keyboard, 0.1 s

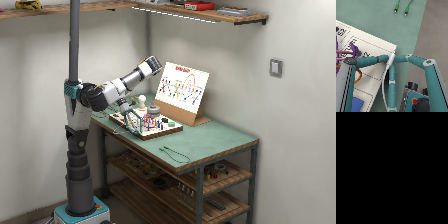R -181 1073 2593, 49 74 -47, -82 20 -54, 11, tips 0 -14 199, 9 7 199, -9 6 199. Base. Camera 1935, 0 34 94, 100 0 0

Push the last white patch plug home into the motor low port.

> f1 k3 e1 l3 x4 thumb 0 -1 1
